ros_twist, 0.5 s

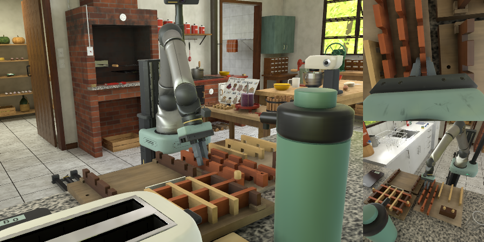R 601 -255 35, 37 0 -93, 0 -100 0, 13. Base. Camera 1372 -896 395, -79 57 -22, 59 81 -3

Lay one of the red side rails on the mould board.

twist: {linear: {x: 0.002, y: -0.010, z: 0.127}, angular: {x: 0.00, y: 0.00, z: -0.01}}
gripper: {position: 0.000}
cmd_vel: {linear: {x: 0.000, y: 0.000}, angular: {z: 0.000}}
